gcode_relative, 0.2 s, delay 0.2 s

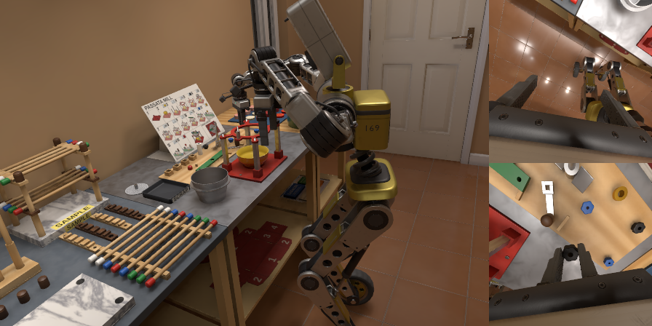R 480 -397 112, 1 0 -100, 54 -84 0, 26. L 240 299 326, 0 0 -100, -8 -100 0, 110. Base. Camera 81 1287 709, 21 -88 -43, -98 -19 -10

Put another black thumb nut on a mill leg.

T1 G91 G1 X-9.5 Y26.9 Z28.4 A0.4 B-0.2 C16.4 S0.2
